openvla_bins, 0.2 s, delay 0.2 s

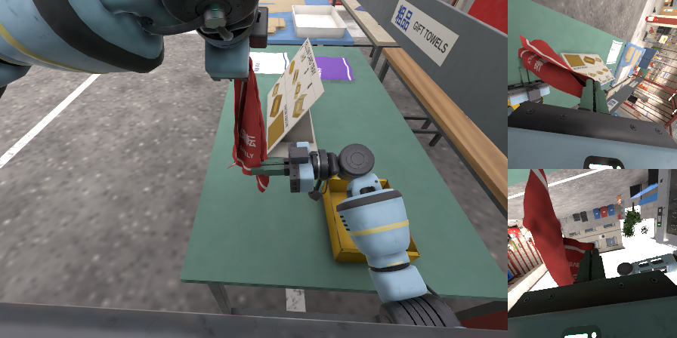R 6 -1 520, -99 5 14, -5 75 -66, 2. L -25 -180 363, 4 -15 99, 3 -99 -15, 2. Base. Camera 1395, 0 -67 -75

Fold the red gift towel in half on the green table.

128 128 128 128 128 128 0 128 128 128 128 128 128 0 128 128 128
